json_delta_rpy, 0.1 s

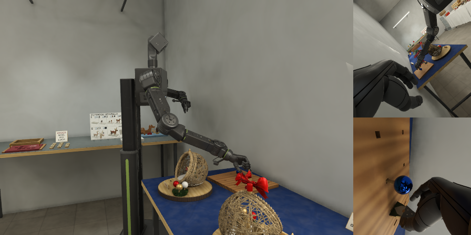R 601 -365 55, 44 -65 -62, 83 56 0, 24, tips 13 14 104, 13 64 105, 5 37 63, -8 33 55, -18 33 50. L 243 332 327, 14 -40 -91, -31 85 -42, 22, tips 12 -22 104, 20 -56 106, 5 -57 105, -8 -34 56, -18 -33 50. Base. Camera 372 -1632 473, -10 99 -10, 99 10 -2

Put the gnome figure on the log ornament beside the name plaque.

{"right": {"position": {"x": 1.9, "y": -3.4, "z": -4.0}, "grip": 0.30}, "left": {"grip": 0.28}}
